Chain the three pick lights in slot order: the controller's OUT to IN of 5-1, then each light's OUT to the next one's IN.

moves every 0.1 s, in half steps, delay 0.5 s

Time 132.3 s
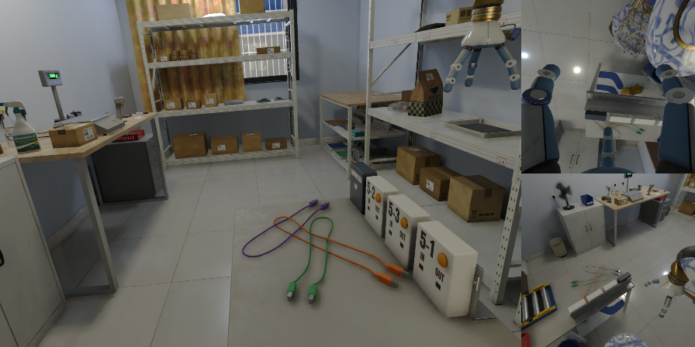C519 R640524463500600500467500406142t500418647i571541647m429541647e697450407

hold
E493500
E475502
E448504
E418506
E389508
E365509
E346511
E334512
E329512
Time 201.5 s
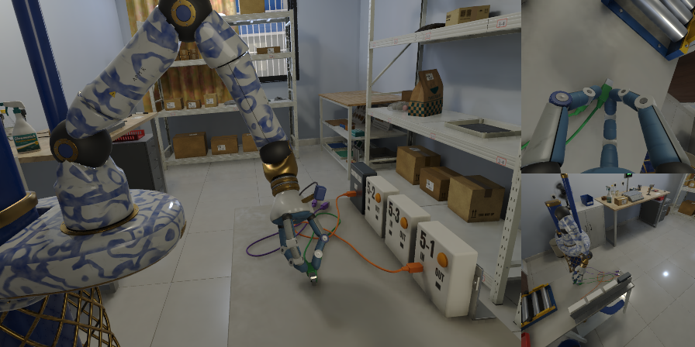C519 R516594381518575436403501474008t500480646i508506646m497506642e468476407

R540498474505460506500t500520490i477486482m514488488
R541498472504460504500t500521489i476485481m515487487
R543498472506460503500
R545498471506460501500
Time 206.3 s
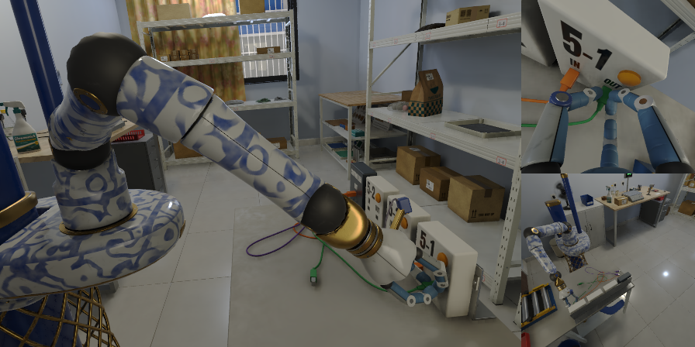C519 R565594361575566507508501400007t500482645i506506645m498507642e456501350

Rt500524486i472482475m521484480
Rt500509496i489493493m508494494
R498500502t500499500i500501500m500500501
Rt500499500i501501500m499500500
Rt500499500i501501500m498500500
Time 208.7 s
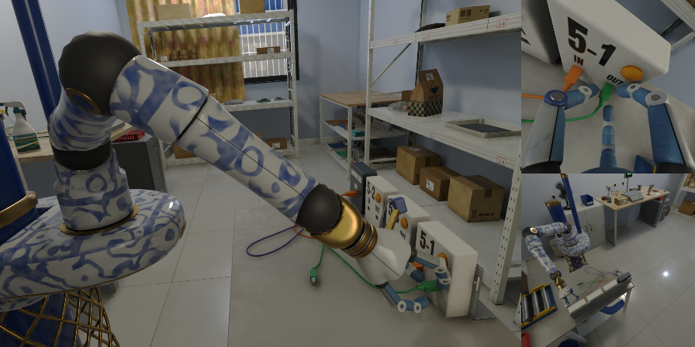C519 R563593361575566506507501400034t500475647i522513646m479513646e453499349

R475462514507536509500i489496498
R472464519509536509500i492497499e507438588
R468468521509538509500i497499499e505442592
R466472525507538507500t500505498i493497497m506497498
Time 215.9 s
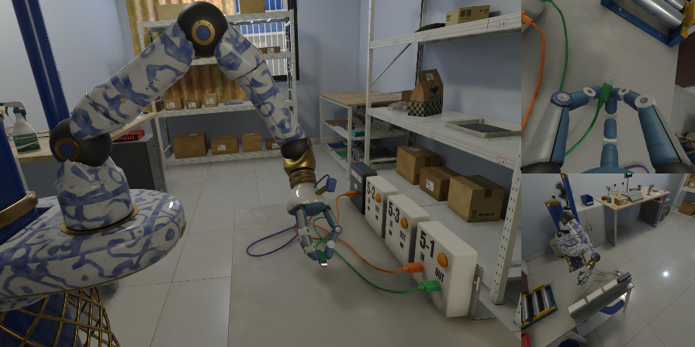C519 R523593392512572432401506488008t500480647i509505647m499506642e474483412

R518494540504462504500t500518491i481487486m510489492
R518496542504462504500t500517492i483488487m509490493
R520496544504462502500t500518491i481487486m510489492
R520498544504464502500t500517492i483488487m509490493
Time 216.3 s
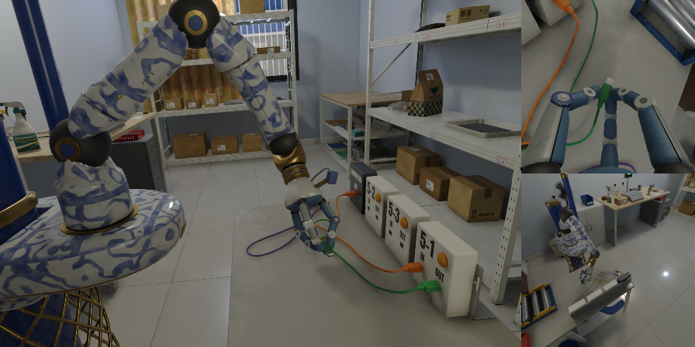C519 R526592398526574437406503465008t500480647i509505647m499506642e470479414

R523500546504464500500t500519491i481487486m510489492
R525500548504462500500t500517492i483488487m509490493e497498494
R525500548504462500500
R527500546504462500500t500518491i481487486m510489492
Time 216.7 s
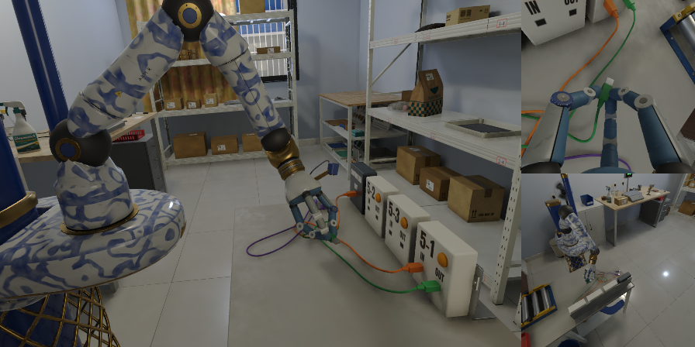C519 R530591407540576448419502441008t500480647i509505647m499506642e468476415

R527502548504462498500i483488487m509490493
R529502547504462498500i482487486m510489492
R529504545504464498500t500521490i479486484m512488490
R528504543504462496500t500523488i477485481m514487487
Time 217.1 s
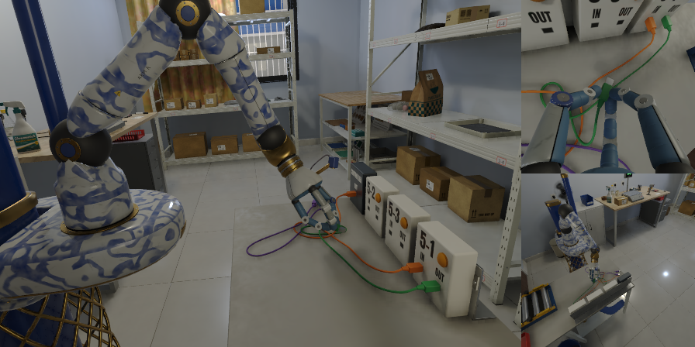C519 R536592418552577462438503422008t500480647i509505647m499506642e467475414

R528506541503462494500i476484480m515486486
R528508537503462494500
R525508530501466494500
R524506522501468494500
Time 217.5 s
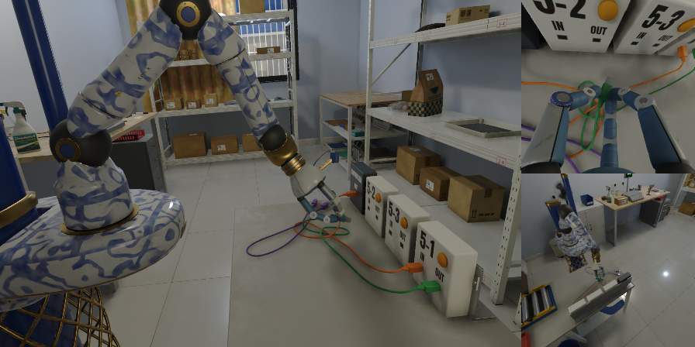C519 R542592428560577479461506408008t500480647i509505647m499506642e468476414

R520506516501472494500
R517506508501476492500t500521489i478485483m513488489
R513506505501482494500t500520490i480486484m511488490
R510504503499486494500t500518491i482487486m509489492
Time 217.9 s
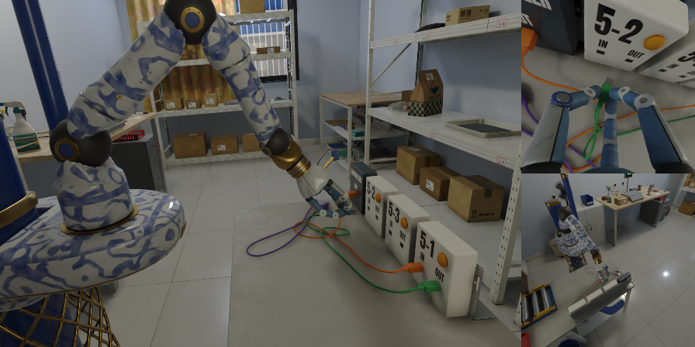C519 R548594437567574499490508401008t500480647i509505646m499506642e471479411

R506502501500492496500t500517492i483488487m508490493
R502500500
hold
hold
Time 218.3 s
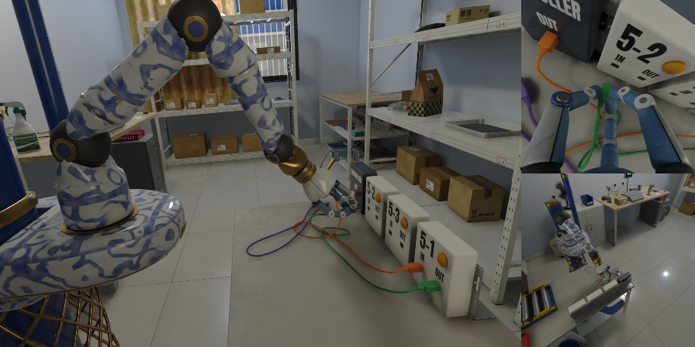C519 R551595439569572509505508400008t500480647i509505646m499506642e473483404

R512498499502504502500
R522494498504508504500
R520496500504508504500
R514496501
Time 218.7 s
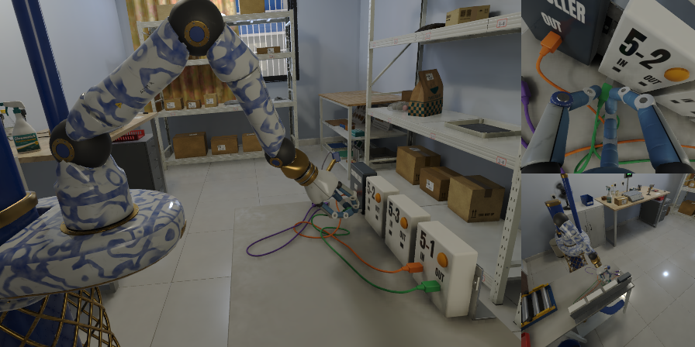C519 R552595440570570511508508401008t500480647i509505647m499506642e474484402

R510498501
R512500501
R512500501
R510500501
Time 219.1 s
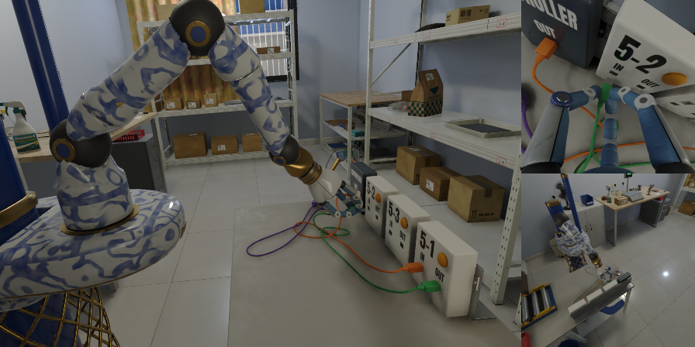C519 R556595440569572510504510401008t500480647i509505647m499506642e474484404

Rt500519491i481486485m511489491
R506500499t500521489i479484483m513487489
Rt500523487i477483480m515486486
hold
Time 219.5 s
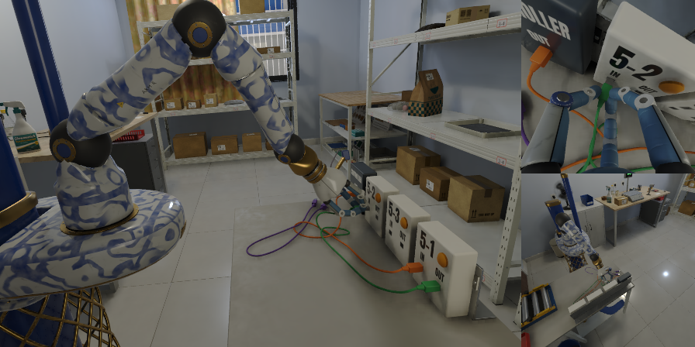C519 R558594440569572510504510401008t500480647i509505646m499506642e475484405

R506500501500500498500t499526485i473481475m519484482
R508500501500500496500t500533479i466477465m526480473
R514502501499500494500t499533478i464479463m526479471
R520504502499500494500m526479471
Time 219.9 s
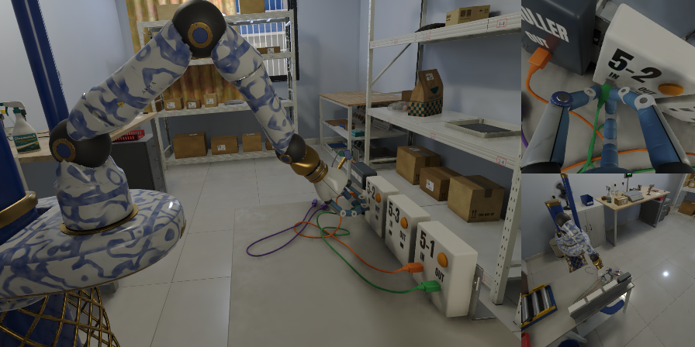C519 R558594440569572510504510401008t500481647i509505646m499506642e475485405

R524506502499500494500
R526504501i464478463
R528506501t500532479
Rm526478471
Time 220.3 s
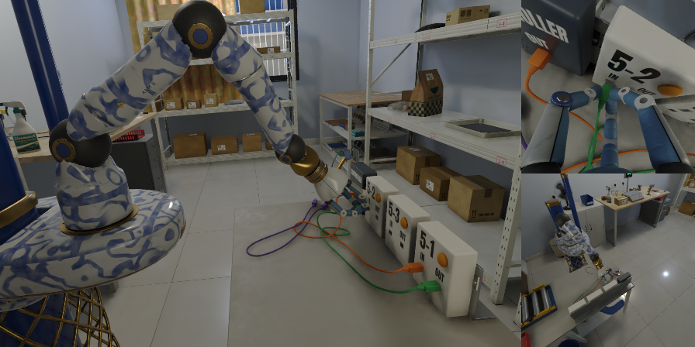C519 R559594440571570510504510401007t500482646i508506646m499507642e475485405

R518502500
R510500499
R502498500
R500498498
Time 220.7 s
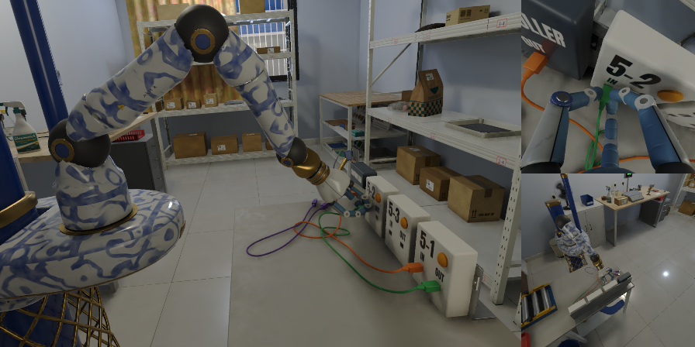C519 R561595440572569510504510401007t500483645i508507646m499507642e476487405

hold
hold
R502500500
R500500500t500525486i471482475m522483480
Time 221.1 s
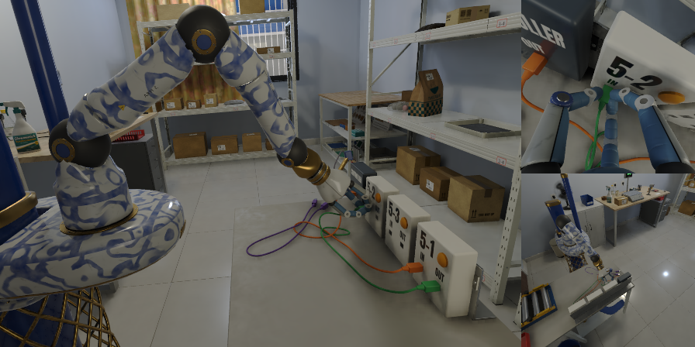C519 R561595440572569510504510401007t500483645i508507646m499507642e476487404

Rt500509496i489493493m508493494
Rt500499500i500501500m499500500
R500500500t500499500i501501500m499501500
R500500500t500499499m498501500
Rt500499499i501500499m498501500
Rt500495500i505502499m492502501
Rt500491501i510505500m486504503
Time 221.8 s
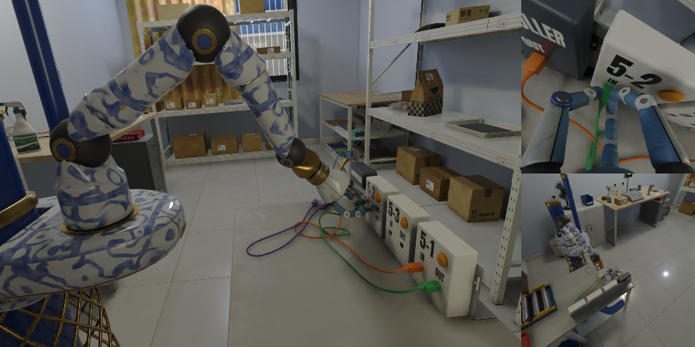C519 R560595440572568510504510401010t500481646i509507647m499508642e476487404

Rt500493501m485503504
Rt500498500i509504501m488502503
Rt500502500i510503501
Rt500503500i510503502m496500501
Ri511503502
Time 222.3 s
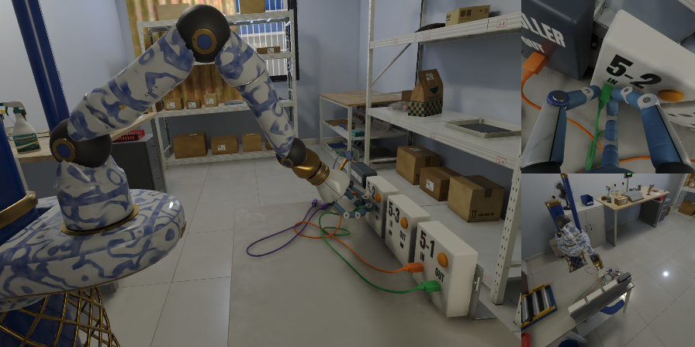C519 R560595440572568510504510401018t500477646i513509646m494510643e476487404

hold
Ri512503503
R502498498i512503503
R500496498i513503503
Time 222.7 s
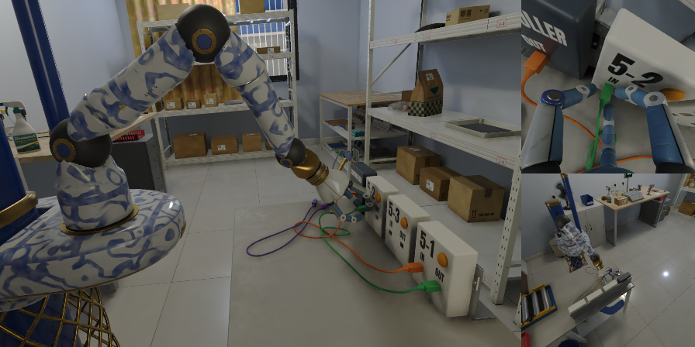C519 R560595440572568510504510401031t500473646i517511645m480512646e476487404

R496488498i513503503
R492480499498498500500i512503504e487484495
R490474501492494503500
R490472501486490503500
R486466505480484504500i504501501
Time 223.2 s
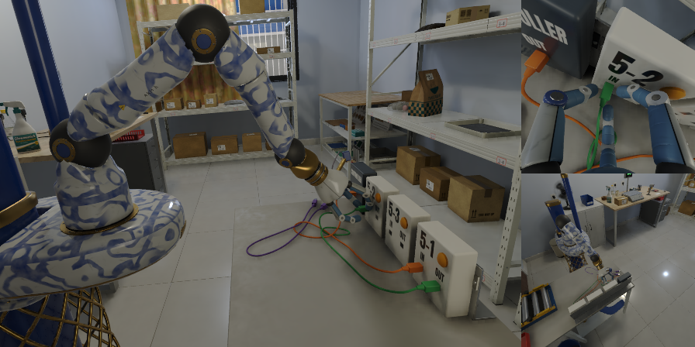C519 R559595440572568510504510401033t500475646i521512645m479512646e476487404

R483460508475480507500t500502500i497499500m501500500
R475454516475478510500t500503499i490497497m504498499
R470454525477474512500t500509497i481491493m512493495
R467460531483472514500t500501500i494498498m501499500
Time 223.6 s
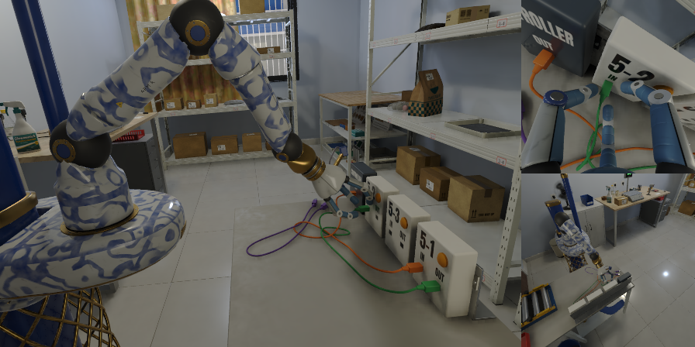C519 R557590440571570509508505400038t500475646i528514648m479512647e472482406

R467466533487474515500t500505498i491495496m506496497
R467472537492474517500t500496502i504503502m494504502
R466478543494472517500m495503502e460490568
R466492543494472519500e477498550
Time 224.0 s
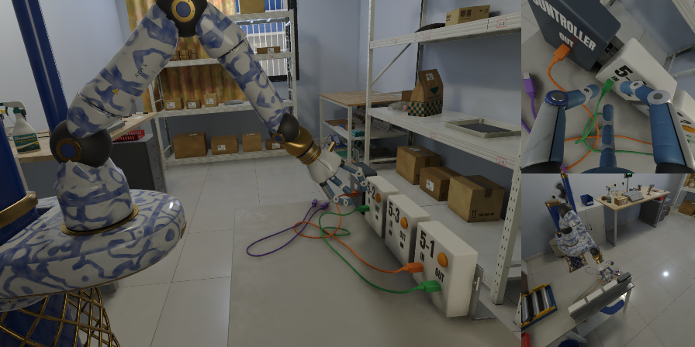C519 R552582443565575508524489404027t500479645i520511646m483510645e463472419

R468504545492472521500e488508541
R472516545490472523500
R476526541486474523500
R483534534482478522500
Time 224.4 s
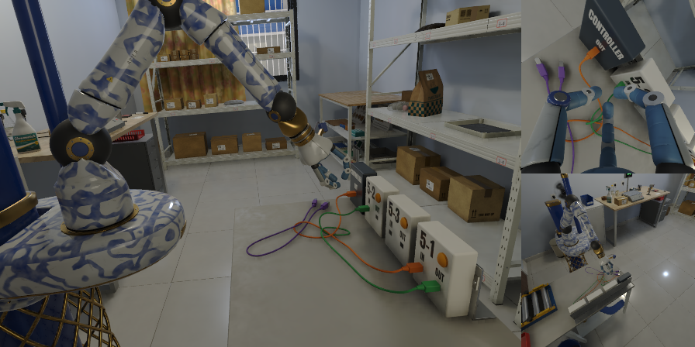C519 R544576452554583515545486412026t500478646i518510645m483510645e453467434

R489538527480482522500e514544557
R494538517480486518500e515546553
R497534508481490514500e514544543
R499528506483492512500
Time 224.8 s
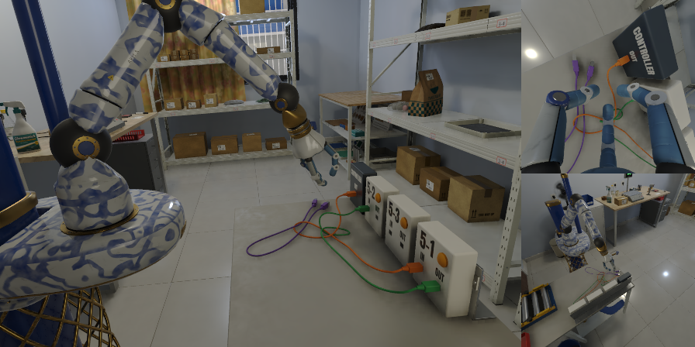C519 R538579461537591517563489424030t500477647i520512646m480511646e452470443

R500522504487494509500
R502512502492498505500
hold
hold
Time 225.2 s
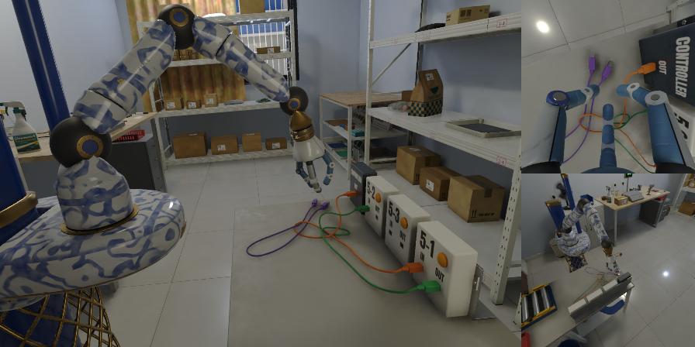C519 R536588465522597506573487433030t500477647i520512646m480511647e455480453

hold
R511508507500498500500
R524516516
R530534519500498500500
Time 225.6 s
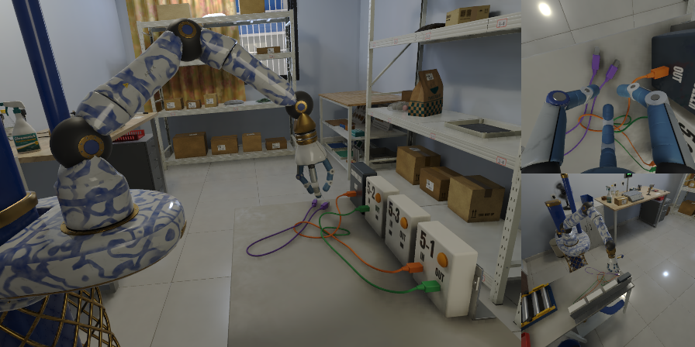C519 R536590465519598501575486435030t500477647i520512646m480511647e456484457

R528548519500498498500
R517546512
R506534503
R500524500
R498518500t500503500i498499500m502499500
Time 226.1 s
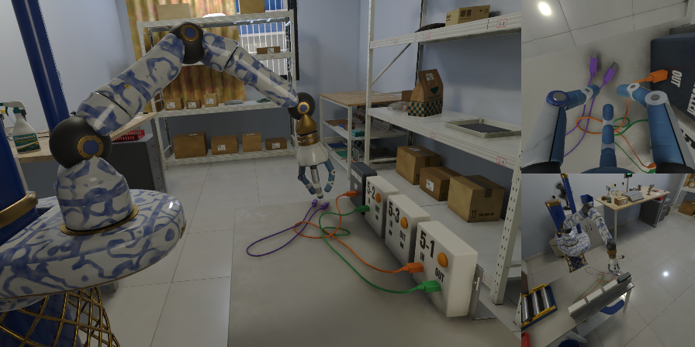C519 R539592467519598501576486436030t500477647i520512646m480511647e460489458

R500512500t500505500i496498500m504498500
R500508498t500505500
Rt500505500i496498500m504497500
R500504500t500504500i496498500m504497500
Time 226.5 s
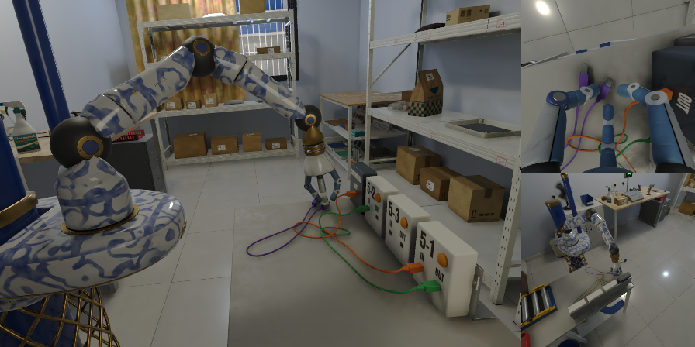C519 R542601469519598501576486436030t500477647i520512646m480511647e463495459

Rt500499500i496497500m500499500
Rt500503499i496497498m505497498
Rt500509496i489493494m512493493
Rt500515493i483489489m519489488
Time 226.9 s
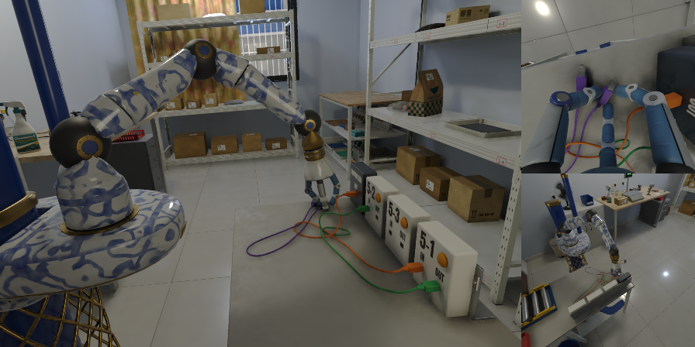C519 R542603469520598502576486436022t500482646i517510646m483510647e463496459

R500492498t500516492m518488488
R500478498t500517491i490490493m512488491
R500468500t500518491i494490495m505489496
R496466500500498500500t500517491m505488496
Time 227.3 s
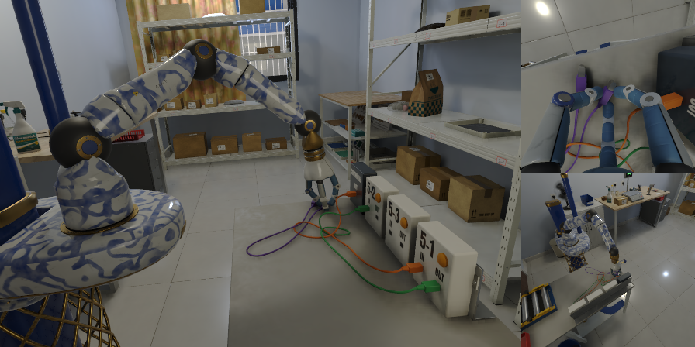C519 R542603469520598502576486436016t500484646i513508646m486509646e464496459

R476478500500486500500i494489495
R454490502500476500500i495488495m504487495
R444496503500470500500
R442500504500468502500i495488494m503486494
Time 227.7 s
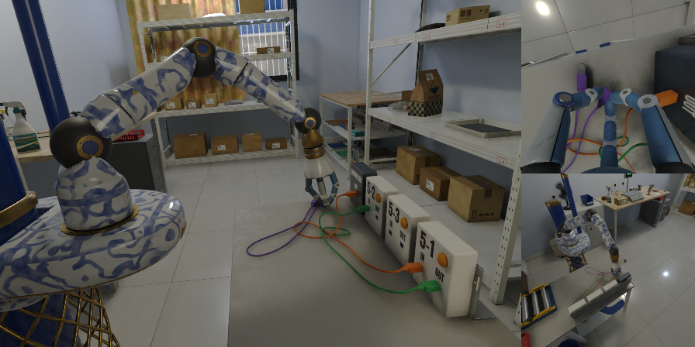C519 R542599469520598502576486436008t500484646i507508643m494508642e462494459

R442500502500468502500
R442502502500470502500i496488495m502486495
R442510502500470500500
R448520503500472500500t500518490i497488495m501486495
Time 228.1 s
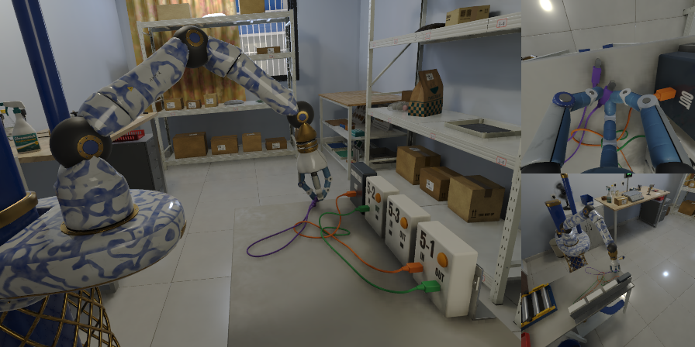C519 R534597470520598504584485448008t500484646i507507643m494507643e458486457

R466530501500482502500
R488532501500492502500t500514493i496494497m503493497
R498524500t500505498i499497499m500496499
Rt500499500i501500500m499500500
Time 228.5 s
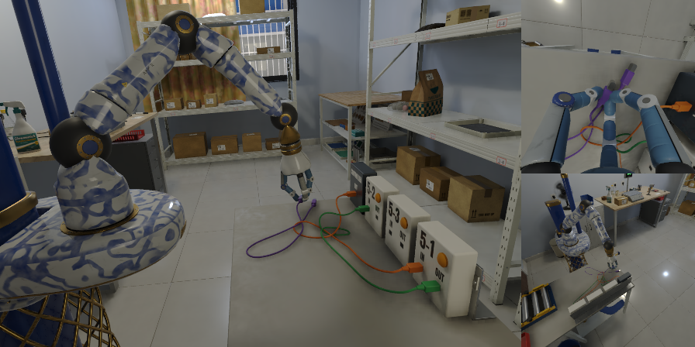C519 R521598470518598509595485471008t500483646i507507643m494507643e455479453

Ri501500500m499500500
Rt500498500i502500500m498500500
Rt500497500i503500500m497500500
Rt500493501i508503501m492503501
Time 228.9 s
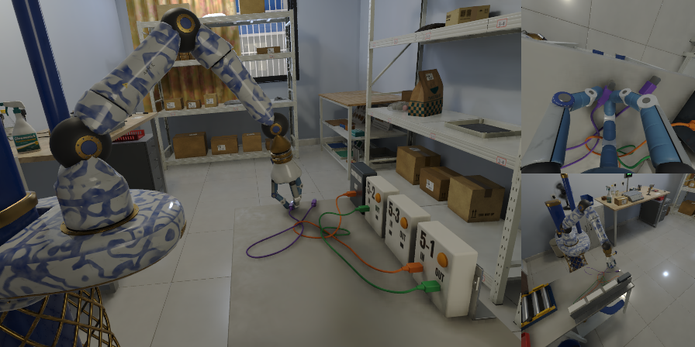C519 R518603471517598510596486477009t500483646i507507643m494507643e456480452

Rt500491501i512504502m487504503
Rt500491501i511504502m486504503
Rt500491502i506502502m492502502
Rt500492502m497500501
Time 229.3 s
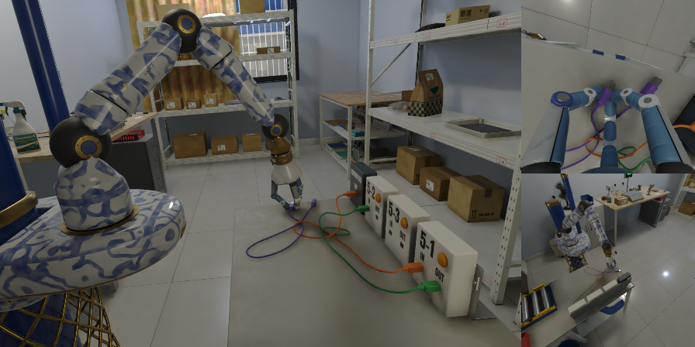C519 R518603471517598510596486477012t500482646i509508643m493509643e456480452

R500498500i501500501
R498496500t500493502
R498492500
R500486500
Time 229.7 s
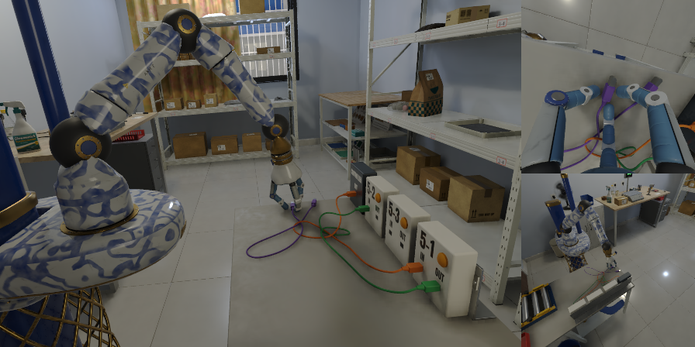C519 R518603471517598510596486477032t500476645i520512646m479512646e456480452

R502480500t500503500
R500472500i498498500m502499500
R500460500t500506499i496498500m504498500
R500448500t500506499
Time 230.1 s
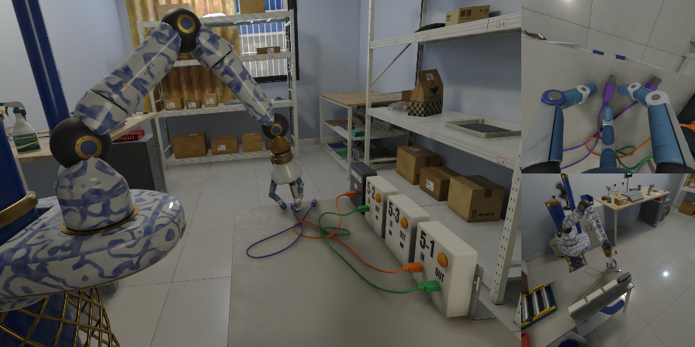C519 R518602471517598510596486477036t500470647i521512647m479512646e456479451

R502438498t500506500i498499500
R500436500t500501500
R500444500t500504498i494496497m506497497
R500458500500504500500t500502500i500499500m500500501
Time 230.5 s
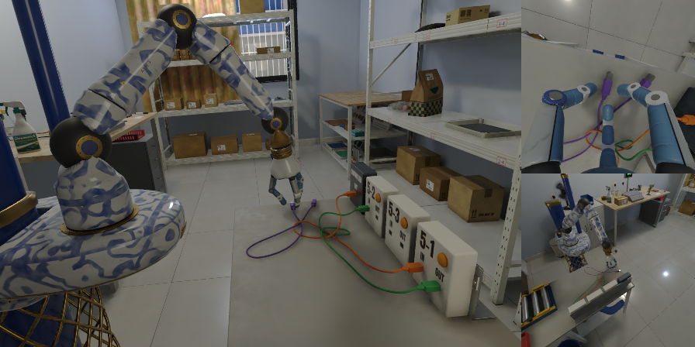C519 R518597471517598510596486477032t500474647i519511647m480511646e453476451

R500478500504524502500t500505499i495497498m505497498
R500492500509548505500t500508497i490495495m509495495
R500500500513574509500t500499501i502502501m498501501
R500500500515592511500
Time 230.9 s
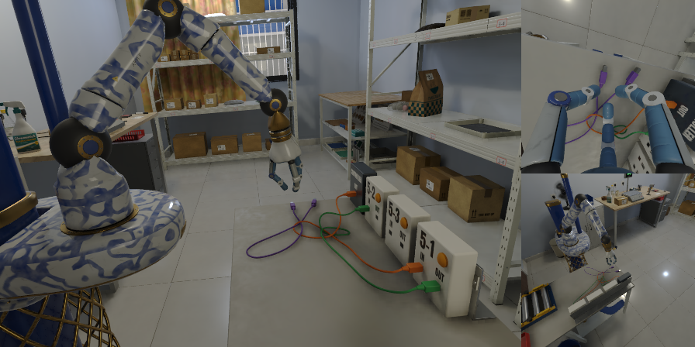C519 R518584471517598510596486477024t500478646i516510646m484509646e447470448

R500500500517602510500
R500500500517606510500e484514538
R500500500517608510500
R500498502517608510500i501500500
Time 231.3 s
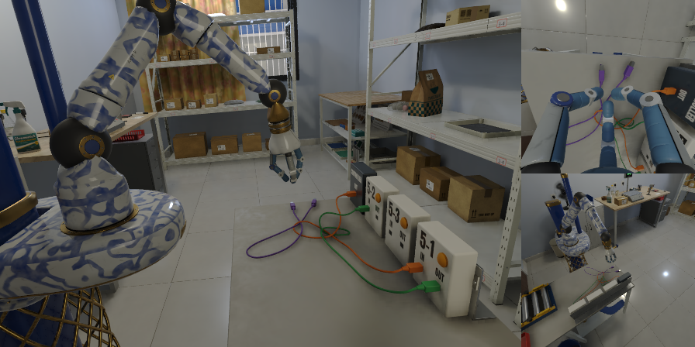C519 R518581470517598511584491447010t500485644i510506643m490506643e445470450

R500500500517608510500
R500500500517610510500
R500500500517610510500
R500500500517610510500
